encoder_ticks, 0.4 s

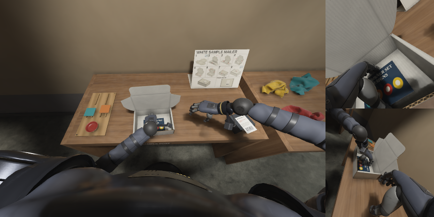R joints 63 62 -90 114 88 -31 -27, 441 -150 172, 5 13 -99, 36 92 14, 72, tips 15 3 124, 21 90 126, 4 90 126, -12 92 121, -27 93 108. L joints -1 16 -39 106 -20 -74 58, 424 112 15, 1 0 -100, -97 -24 -1, 96, tips 15 16 121, 21 -107 124, 4 -110 124, -12 -109 121, -28 -101 103. Torso joints 823. Base. Head 8 57. Camera 119 9 720, 53 8 -84, 14 -99 0
2763,2756,1026,3344,3046,1694,1745,72,15,3,124,21,90,126,4,90,126,-12,92,121,-27,93,108,2039,2226,1605,3250,1824,1208,2711,96,15,16,121,21,-107,124,4,-110,124,-12,-109,121,-28,-101,103,823,0,0,2048,2140,2700

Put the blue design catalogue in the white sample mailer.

2763,2757,1026,3344,3046,1695,1745,72,15,3,124,21,90,126,4,90,125,-12,92,121,-28,92,108,2067,2232,1611,3370,1861,1077,2662,96,15,18,120,21,-111,122,4,-111,124,-12,-110,120,-28,-101,103,823,0,0,2048,2140,2700
